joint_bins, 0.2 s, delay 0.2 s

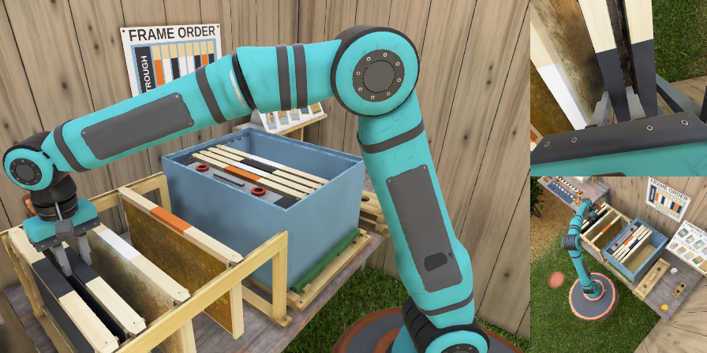R joints -33 18 92 0 70 41, 701 414 271, 0 -1 -100, 14 99 -1, 27. Base. Camera 95 644 716, 50 -75 -44, -83 -55 -1

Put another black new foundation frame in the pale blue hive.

128 126 112 128 146 128 37 128 128 128
